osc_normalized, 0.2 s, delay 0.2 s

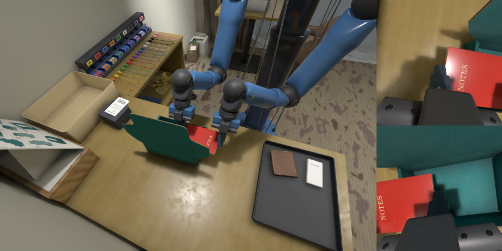R 582 -181 933, 38 15 -91, 26 -96 -5, 0. L 540 -20 931, 40 6 -91, 23 -97 4, 0. Base. Camera 874 109 1543, -45 -38 -81, -56 82 -8

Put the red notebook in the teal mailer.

[0.072, -0.245, -0.011, 0.000, 0.000, 0.000, 1.00, 0.078, -0.247, -0.013, 0.000, 0.000, 0.000, 0.99, 0.000, 0.000, 0.000]
